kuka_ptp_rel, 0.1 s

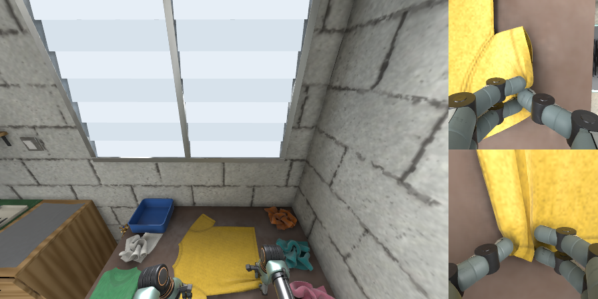R joints 9 -7 73 -3 -79 2, 468 -164 21, 4 8 -100, 100 -1 4, 20, tips 0 -18 142, 12 19 144, -12 18 144. L joints -6 -1 93 20 -87 -2, 381 150 51, 0 -36 -93, -100 1 0, 0, tips 0 3 141, 12 -6 145, -12 -7 145. Torso joints 930. Base. Head 0 28. Camera 144 0 880, 88 0 -47, 0 -100 0

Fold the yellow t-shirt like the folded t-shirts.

R: PTP_REL {A1 -0.23, A2 -0.01, A3 0.30, A4 0.01, A5 -0.11, A6 -0.28}
R: GRIP(18.0)
R: SET_thumb({thumb_x 0.0, thumb_y -1.1, thumb_z 0.8})
L: PTP_REL {A1 -0.03, A2 0.05, A3 -0.04, A4 0.16, A5 0.09, A6 0.08}
